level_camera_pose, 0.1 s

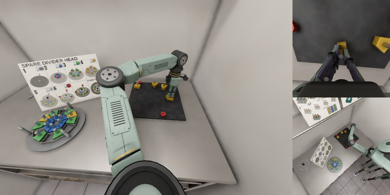R 168 444 513, 0 100 0, -3 0 100, 10. Base. Camera 507, 0 68 73, 100 0 0
R542611378500600500497500600010 B500500500

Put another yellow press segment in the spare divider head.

R538603377500600500498500600006
